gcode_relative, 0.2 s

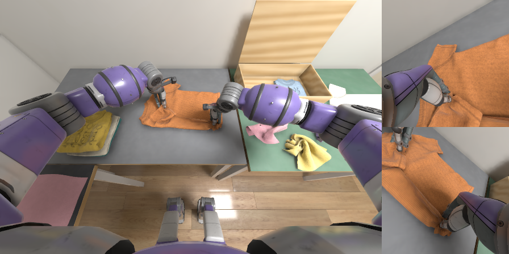R 438 -112 34, -34 -2 -94, 94 7 -34, 0, tips 16 42 125, 22 55 126, 5 51 125, -13 47 121. L 542 140 36, -33 -9 -94, -91 -24 34, 0, tips 16 -38 125, 21 -51 126, 6 -48 126, -12 -47 122. Base. Head 0 62. Camera 125 0 571, 47 0 -88, 0 -100 0

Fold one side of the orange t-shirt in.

T2 G91 G1 X0.1 Y-0.9 Z-1.0 A0.0 B0.0 C0.0 S0.5
